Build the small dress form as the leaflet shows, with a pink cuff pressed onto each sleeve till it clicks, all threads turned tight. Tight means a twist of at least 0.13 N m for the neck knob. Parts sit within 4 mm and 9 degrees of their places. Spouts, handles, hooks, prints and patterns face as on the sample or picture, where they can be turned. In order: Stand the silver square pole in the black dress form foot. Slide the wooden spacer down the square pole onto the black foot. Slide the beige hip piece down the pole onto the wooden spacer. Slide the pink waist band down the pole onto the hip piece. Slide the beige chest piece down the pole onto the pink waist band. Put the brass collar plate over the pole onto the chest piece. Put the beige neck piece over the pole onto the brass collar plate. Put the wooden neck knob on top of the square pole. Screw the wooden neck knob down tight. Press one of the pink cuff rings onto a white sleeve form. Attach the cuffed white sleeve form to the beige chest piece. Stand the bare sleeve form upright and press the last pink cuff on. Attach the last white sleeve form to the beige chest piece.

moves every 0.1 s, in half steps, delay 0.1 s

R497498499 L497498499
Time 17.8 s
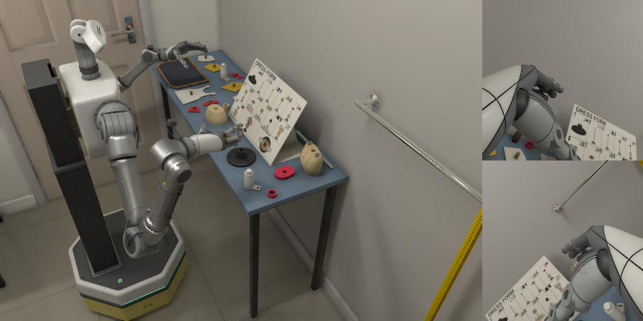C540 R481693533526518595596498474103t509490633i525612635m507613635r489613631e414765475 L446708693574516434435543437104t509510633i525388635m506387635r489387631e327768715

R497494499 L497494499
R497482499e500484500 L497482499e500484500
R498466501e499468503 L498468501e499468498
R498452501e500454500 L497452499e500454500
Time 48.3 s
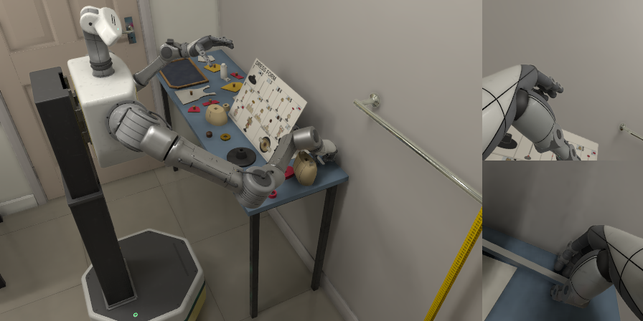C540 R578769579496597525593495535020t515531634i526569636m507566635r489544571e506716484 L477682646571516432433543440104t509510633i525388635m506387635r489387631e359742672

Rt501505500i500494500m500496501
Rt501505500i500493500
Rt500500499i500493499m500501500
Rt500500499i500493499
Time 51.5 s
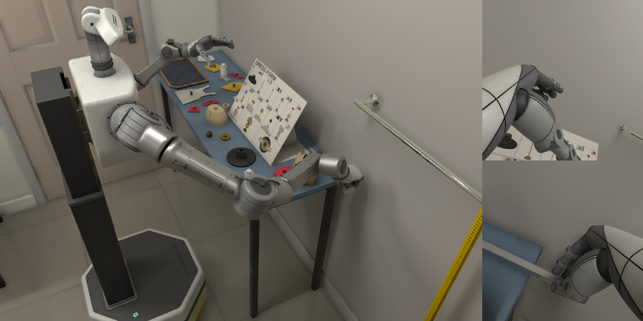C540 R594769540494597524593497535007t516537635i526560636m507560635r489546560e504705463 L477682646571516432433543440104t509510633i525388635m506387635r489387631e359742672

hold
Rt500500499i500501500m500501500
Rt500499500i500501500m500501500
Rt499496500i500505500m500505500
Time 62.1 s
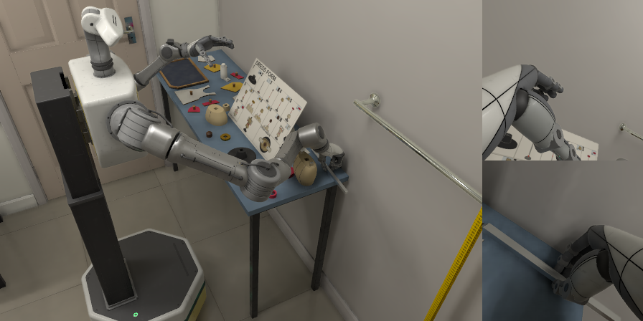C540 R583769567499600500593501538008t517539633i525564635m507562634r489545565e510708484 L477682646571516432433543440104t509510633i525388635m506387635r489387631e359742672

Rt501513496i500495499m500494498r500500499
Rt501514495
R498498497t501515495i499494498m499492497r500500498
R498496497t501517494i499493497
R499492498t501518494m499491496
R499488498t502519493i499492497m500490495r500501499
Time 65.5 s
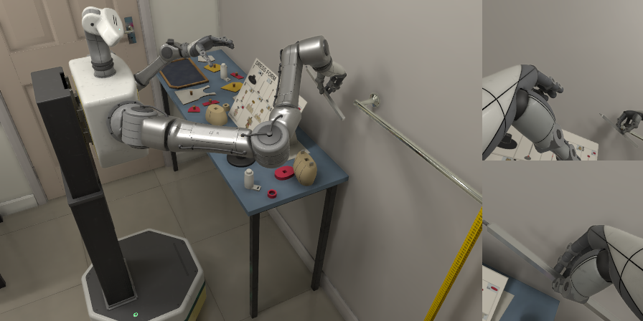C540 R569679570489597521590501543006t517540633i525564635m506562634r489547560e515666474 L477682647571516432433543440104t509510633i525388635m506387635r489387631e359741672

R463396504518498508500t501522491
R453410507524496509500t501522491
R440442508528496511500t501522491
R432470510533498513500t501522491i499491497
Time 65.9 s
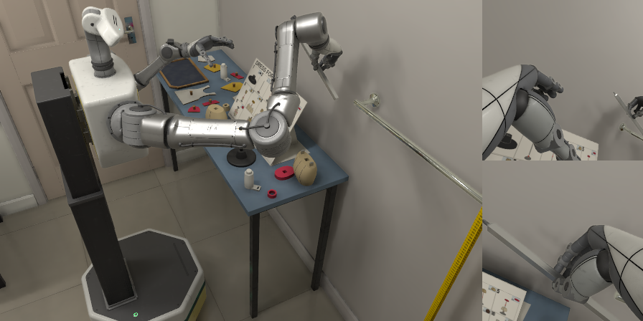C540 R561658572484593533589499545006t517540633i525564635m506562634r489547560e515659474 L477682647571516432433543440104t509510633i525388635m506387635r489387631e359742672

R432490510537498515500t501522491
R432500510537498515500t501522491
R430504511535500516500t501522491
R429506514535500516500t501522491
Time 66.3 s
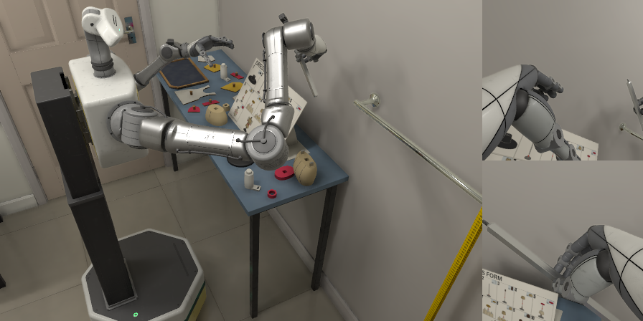C540 R547654575475580554589497546006t517540633i525564635m506562634r489547560e512665466 L477682646571516432433543440104t509510633i525388635m506387635r489387631e359742672

R429506514535500516500t501522491
R431506513537502515500t501522491
R431506513537504515500t501522491
R429512514534504515500t501522491
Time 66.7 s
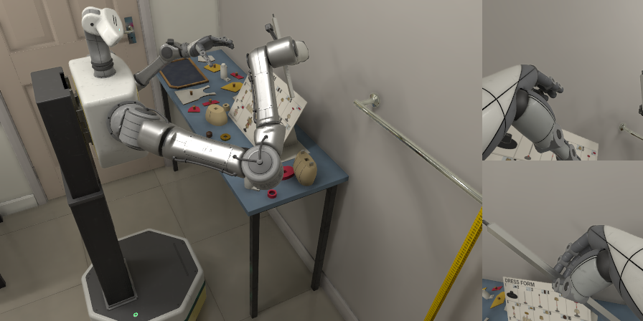C540 R532654579468561573590495543006t517540633i525564635m506562634r489547560e509676458 L477682646571516432433543440104t509510633i525388635m506387635r489387631e359742672

R428524515534504515500t501522491m500487493
R432544515534504515500t501522491
R438574514532504511500t500522491
R444594512528502509500t500522491
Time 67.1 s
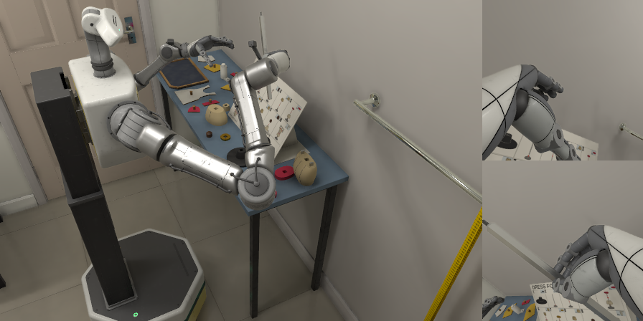C540 R518658582466537586592495539006t517540633i525564635m506562634r489547560e505695457 L477682646571516432433543440104t509510633i525388635m506387635r489387631e359742672

R452602510523502507500t500522491
R458604508518504508500t500522491
R463606508516504507500t500522491
R465608507515502505500t500522491
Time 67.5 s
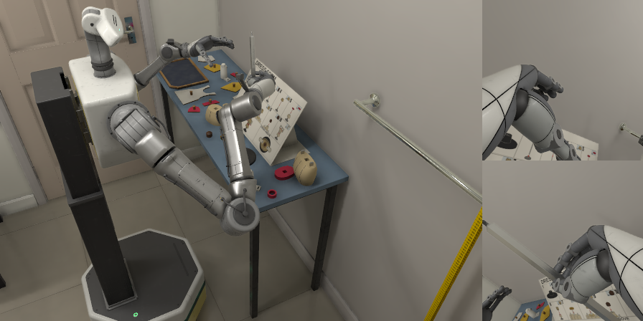C540 R508678584467520592594494535006t517540633i525564635m506562634r489547560e491727461 L477682646571516432433543440104t509510633i525388635m506387635r489387631e359742672

R468608505515502505500t500522491i499492498
R469608507515502505500t500522491
R469606507515504505500t500522491e381570503
R471600506512504504500t500522491e393550501
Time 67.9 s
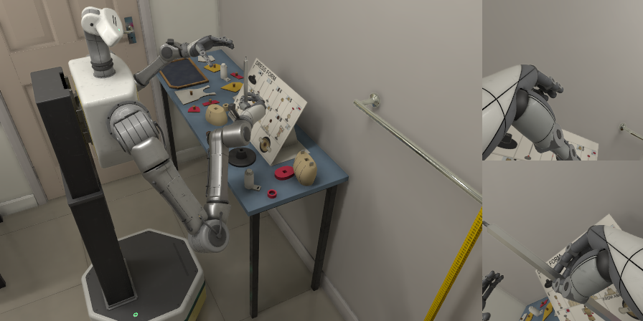C540 R502701586468508594594494532006t517540633i525564635m506562634r489547560e466750463 L477682646571516432433543440104t509510633i525388635m506387635r489387631e359742672

R479588503509502504500t500522491
R487570501t500522491
R495548499503500501500t500522491
R499528498t500522491
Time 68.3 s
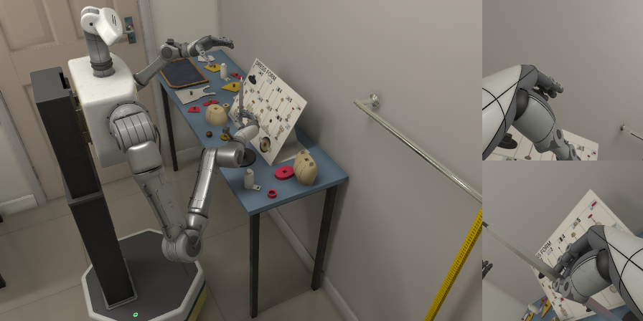C540 R497721587470500595595494530006t517540633i525564636m506562634r489547560e446758462 L477682647571516432433543440104t509510633i525388635m506387635r489387631e359742672

R499512498t500522491
Rt500522491
Rt500522491
Rt500522491i499492497
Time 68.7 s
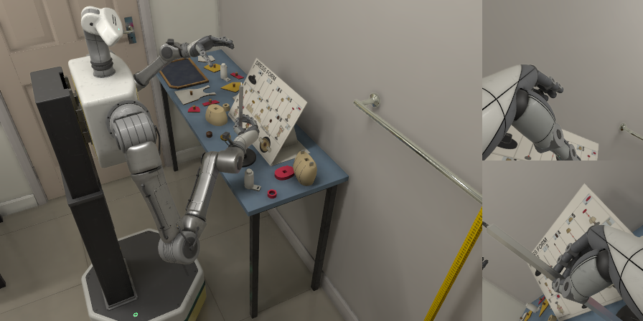C540 R497723587470500595595494530006t517540633i525564636m506562634r489547560e446758461 L477682647571516432433543440104t509510633i525388635m506387635r489387631e359742672

R499500498502500499500t500522491
R501504497505500497500t500522491
R500510496509500495500t500522491
R500512496510500494500t500522491m500486493
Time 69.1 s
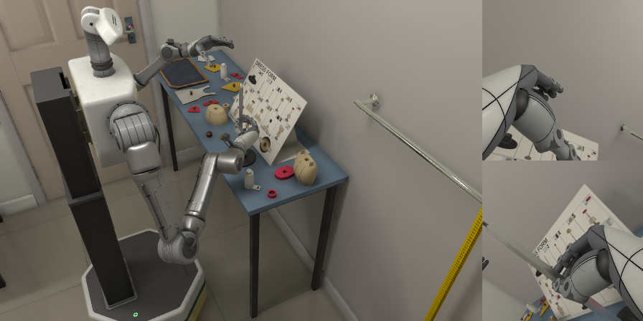C540 R497724587470498595595491530006t517540633i525564635m506562634r489547560e445758461 L477682647571516432433543440104t509510633i525388635m506387635r489387631e359742672

R501514497510500497500t500522491
R501514497t500522491
R499516498t500522491
R498514497t500522491i499493498
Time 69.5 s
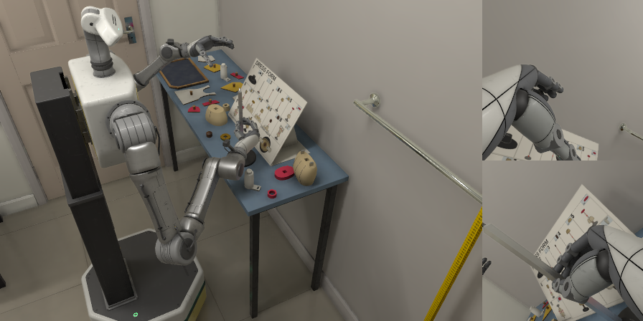C540 R498727587470494595595489529006t517540633i525564635m508562634r489547560e443758461 L477682647571516432433543440104t509510633i525388635m506387635r489387631e359742672

R497518499t500522491
R499528498t500522491
R500536500t500522491m497485492
R502538499t502521491i498488495m497489495
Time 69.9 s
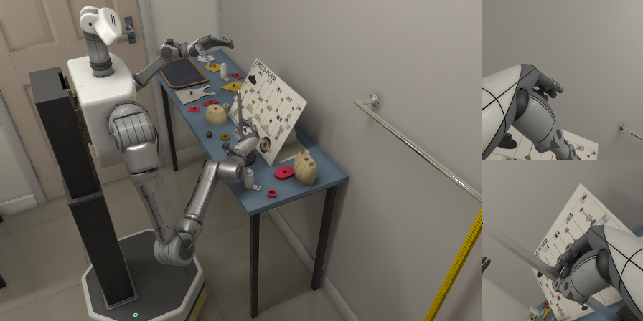C540 R497730586470493595595488529006t517541633i525565636m509563634r489547560e443758460 L476682646571516432433543440104t509510633i525388635m506387635r489387631e359742672

R502532499t502520491
Rt502520491
Rt502520492
Rt502519492
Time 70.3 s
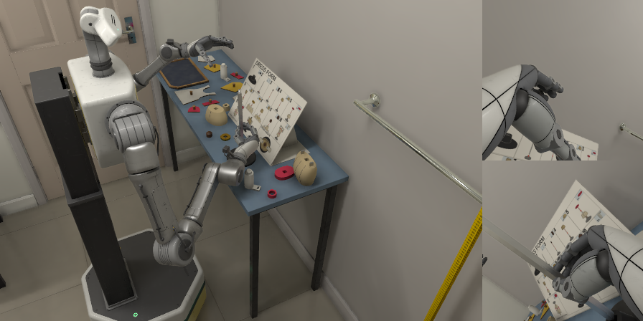C540 R497733587470493595595488529006t517542632i526565635m507564635r489547560e442758460 L477682646571516432433543440104t509510633i525388635m506387635r489387631e359742672

Rt502519492
Rt502519492
Rt502519492
Rt502519492
Rt502519492
Rt502519492
Rt502519492
Rt502519492
Rt502519492
R500514500t502519492
Rt502519492
Rt502519492
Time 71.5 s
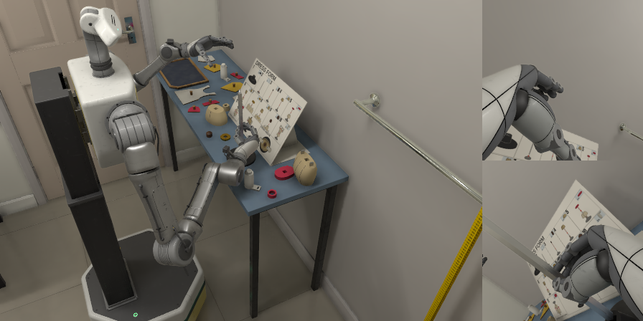C540 R497733587470493595595488529006t517542632i526565635m507564635r489547560e442758460 L477682646571516432433543440104t509510633i525388635m506387635r489387631e359742672

Rt502519492
Rt502519492
Rt502519492
Rt502519492
Rt502519492
Rt502519492
Rt502519492
Rt502519492
Rt502519492
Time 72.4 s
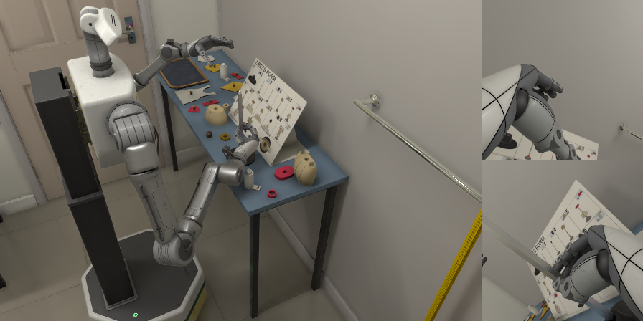C540 R497733587470493595595488529006t517542632i526565635m507564635r489547560e442758460 L477682646571516432433543440104t509510633i525388635m506387635r489387631e359742672

Rt502519492
Rt502519492
Rt502519492
Rt502519492
Rt502519492
Rt502519492
Rt502519492
Rt502519492
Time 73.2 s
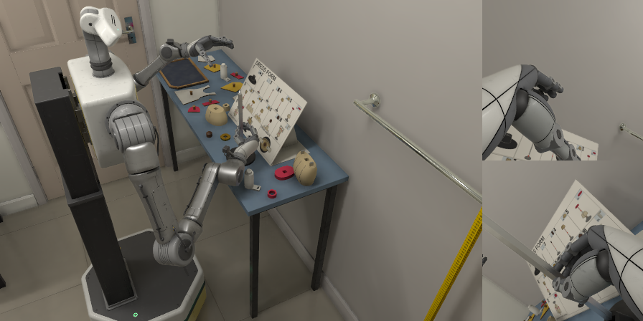C540 R497733587470493595595488529006t517542632i526565635m507564635r489547560e442758460 L477682646571516432433543440104t509510633i525388635m506387635r489387631e359742672

Rt502519492
Rt502519492
Rt502519492
Rt502519492
Rt502519492
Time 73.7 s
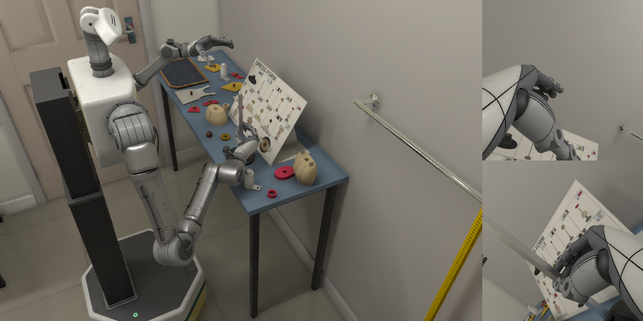C540 R497733587470493595595488529006t517542632i526565635m507564635r489547560e442758460 L477682646571516432433543440104t509510633i525388635m506387635r489387631e359742672

Rt502519492
Rt502519492
Rt502519492
Rt502519492
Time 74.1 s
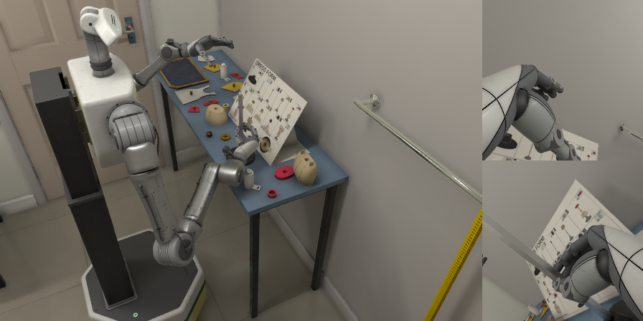C540 R497733587470493595595488529006t517542632i526565635m507564635r489547560e442758460 L477682646571516432433543440104t509510633i525388635m506387635r489387631e359742672

Rt502519492
Rt502519492
Rt502519492
Rt502519492
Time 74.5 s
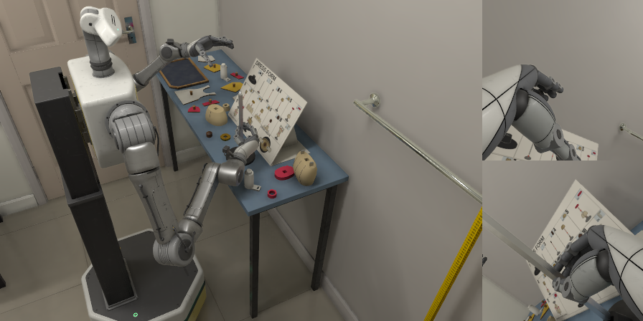C540 R497733587470493595595488529006t517542632i526565635m507564635r489547560e442758460 L477682646571516432433543440104t509510633i525388635m506387635r489387631e359742672

Rt502519492
Rt502519492
Rt502519492
Rt502519492
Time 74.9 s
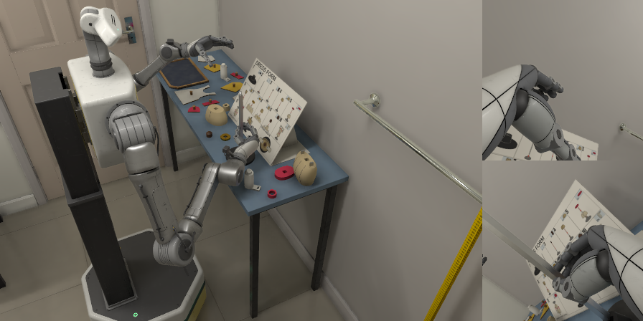C540 R497733587470493595595488529006t517542632i526565635m507564635r489547560e442758460 L477682646571516432433543440104t509510633i525388635m506387635r489387631e359742672

Rt502519492
Rt502519492
Rt502519492
Rt502519492
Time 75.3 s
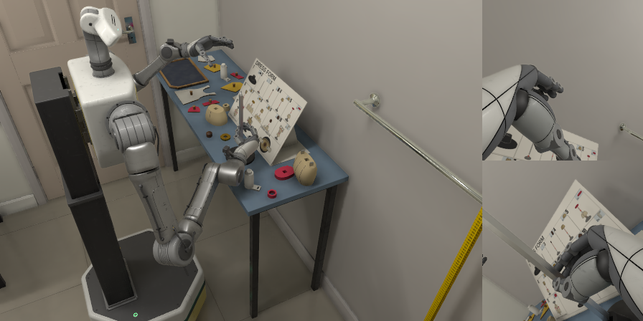C540 R497733587470493595595488529006t517542632i526565635m507564635r489547560e442758460 L477682646571516432433543440104t509510633i525388635m506387635r489387631e359742672

Rt502519492
Rt502519492
Rt502519492
Rt502519492
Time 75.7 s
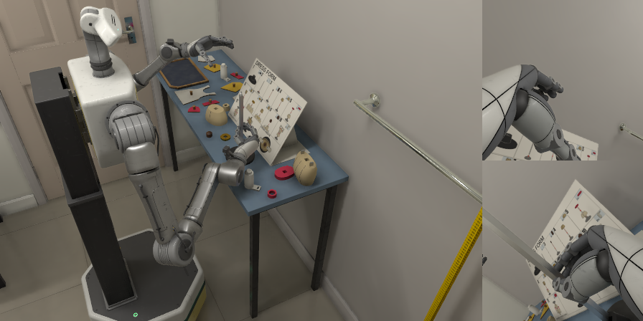C540 R497733587470493595595488529006t517542632i526565635m507564635r489547560e442758460 L477682646571516432433543440104t509510633i525388635m506387635r489387631e359742672

Rt502519492
Rt502519492
Rt502519492
Rt502519492
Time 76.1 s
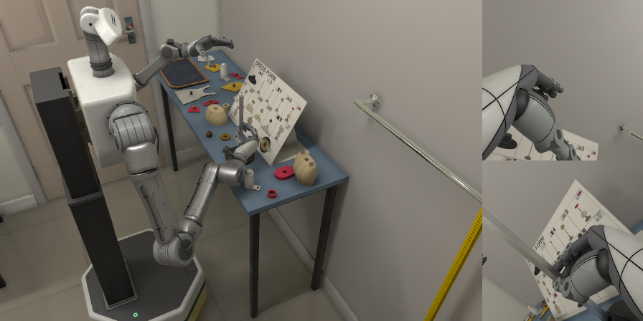C540 R497733587470493595595488529006t517542632i526565635m507564635r489547560e442758460 L477682646571516432433543440104t509510633i525388635m506387635r489387631e359742672

Rt502519492
Rt502519492
Rt502519492
Rt502519492
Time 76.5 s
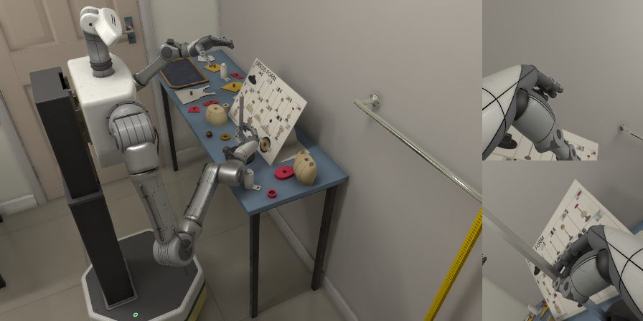C540 R497733586470493595595488529006t517542632i526565635m507564635r489547560e442758460 L477682646571516432433543440104t509510633i525388635m506387635r489387631e359742672

Rt502519492
Rt502519492
Rt502519492
Rt502519492
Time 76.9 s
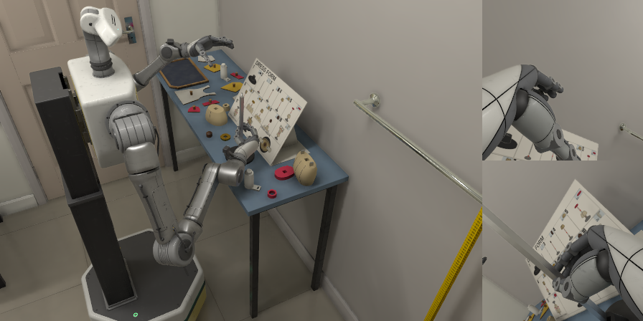C540 R497733586470493595595488529006t517542632i526565635m507564635r489547560e442758460 L477682646571516432433543440104t509510633i525388635m506387635r489387631e359742672

Rt502519492
Rt501519492
Rt501519492
Rt501519492
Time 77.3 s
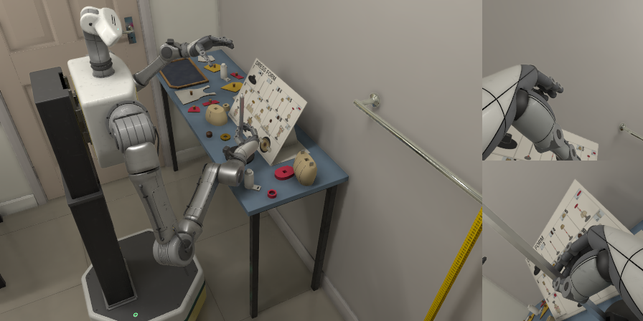C540 R497733586470493595595488529006t517542632i526565635m507564635r489547560e442758460 L477682646571516432433543440104t509510633i525388635m506387635r489387631e359742672

Rt501519492i498488496
Rt501519492
Rt501519492
R500506500t501519492
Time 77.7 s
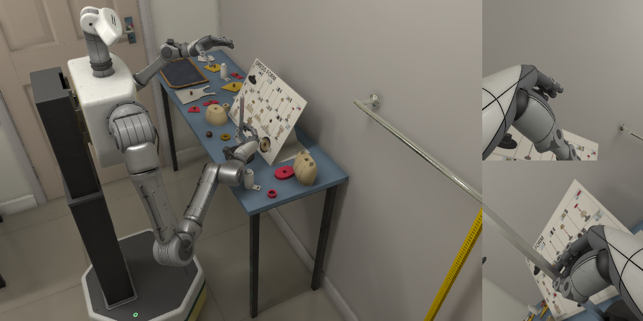C540 R497733586470493595595488529006t517542632i526565635m507564635r489547560e442758460 L477682646571516432433543440104t509510633i525388635m506387635r489387631e359742672

R500500500t501519492
R500494500t501519492
R500488500t502519492
R499488498t502520492
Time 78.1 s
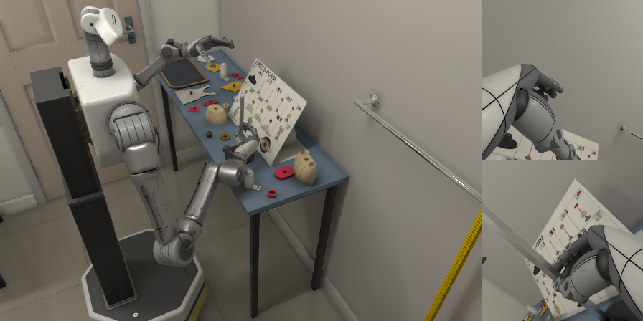C540 R497733587470494595595489529006t517542632i526565635m507564635r489547560e442759460 L477682647571516432433543439104t509510633i525388635m506387635r489387631e359742672

Rt502520492
Rt502520492
Rt502520492i498489496
Rt502520492
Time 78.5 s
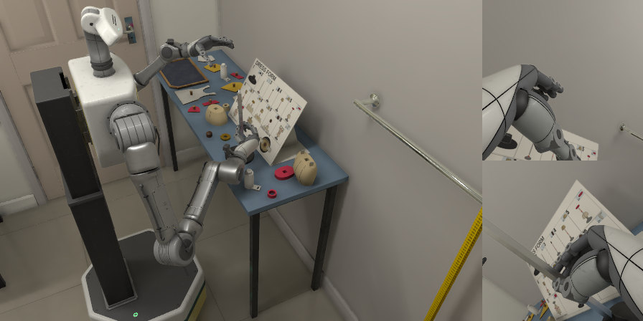C540 R497732587470494595595489529006t517541633i526564635m507563635r489547560e442759460 L477682647571516432433543440104t509510633i525388635m506387635r489387631e359742672

R498498501497500499500t502520492
R496496505496500500500t502521492
R492492510492500502500t502521492
R489490513486500504500t502521492
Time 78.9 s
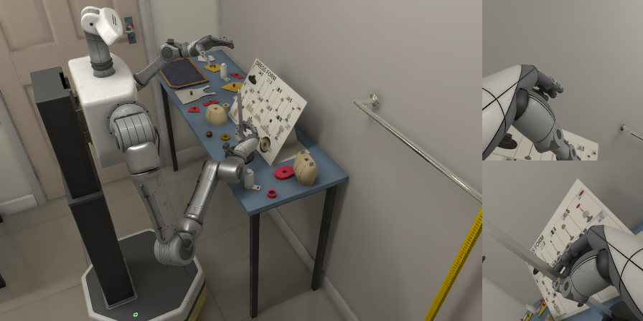C540 R497731588470496595595490530006t517541633i526564635m507564635r489547560e442759460 L477682647571516432433543440104t509510633i525388635m506387635r489387631e359742672

R491492512486500504500t502521491
R493494509490498503500t502521491
R496496505t502521491
Rt502521491
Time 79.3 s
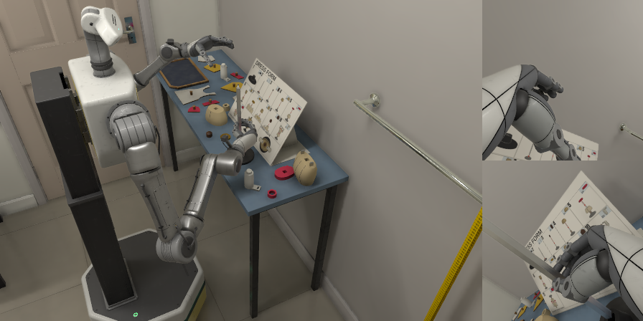C540 R495730590469504595595495531006t517541633i526564635m507564635r489547560e444759463 L477682647571516432433543439104t509510633i525388635m506387635r489387631e359742672

Rt502521491
Rt502521491
Rt502521491
R498502497t502521491
R498504497501498502500t502521491
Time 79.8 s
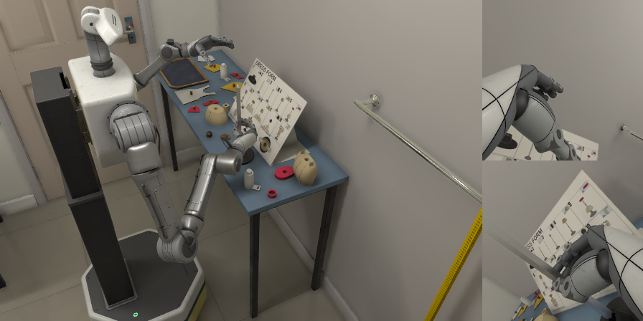C540 R495730590469504595595495531006t517541633i526564635m507564635r489547560e444759463 L477682647571516432433543440104t509510633i525388635m506387635r489387631e359742672

R498506497501496502500t502521491
R499508498t502521491
R499510498t502521491
R499510498t502521491
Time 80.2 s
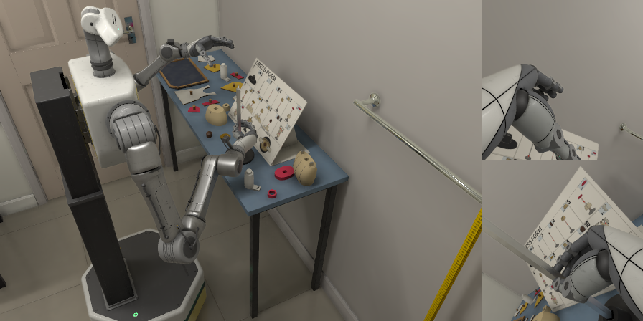C540 R495732590467503594594496533006t517541633i526564635m507564635r489547560e445758462 L477682647571516432433543440104t509510633i525388635m506387635r489387631e359742672

R498508497t502521491
R498506497t502521491
R499504498t502521491
Rt502521491
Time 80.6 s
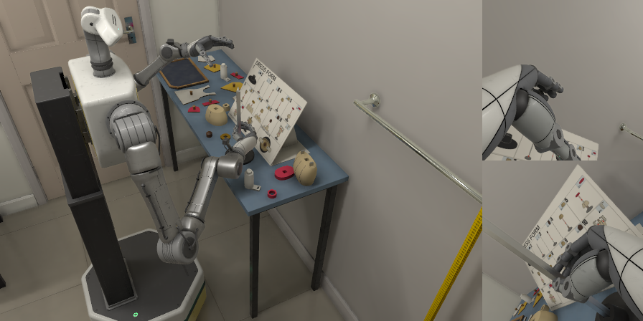C540 R495734590467503594594496533006t517541633i526564635m507564635r489547560e445758461 L477682647571516432433543440104t509510633i525388635m506387635r489387631e359742672

Rt502521491
Rt502521491
Rt502521491
R499504498t502521491
R499514498t502521491
R499522498t502521491
